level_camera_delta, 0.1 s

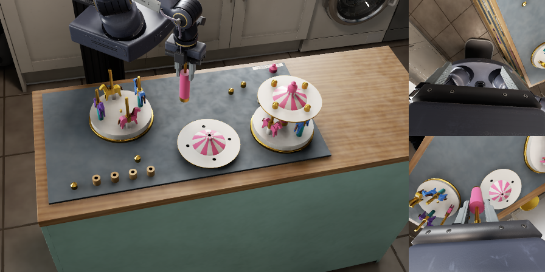R -1 1038 1116, 1 100 0, 92 -1 -39, 31. L 70 853 1594, 0 100 0, -43 0 -90, 110. Base. Camera 1276, 4 76 64, 100 -6 0

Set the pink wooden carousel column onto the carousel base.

R439500495500482501469 L500500500500500500500 B500500500
